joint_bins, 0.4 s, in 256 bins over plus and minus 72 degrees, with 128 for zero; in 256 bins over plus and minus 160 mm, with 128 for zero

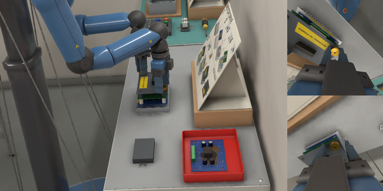R joints -38 8 90 0 -98 53, 399 36 110, 0 0 -100, -25 -97 0, 63. L joints -9 -21 118 0 -97 -140, 303 183 107, 0 0 -100, -52 86 0, 27. Torso joints 816. Base. Camera 568 -1592 987, -13 86 -49, 99 10 -9

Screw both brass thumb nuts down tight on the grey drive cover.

132 120 146 128 118 107 255 131 128 133 128 122 128 216 128 128 128 128
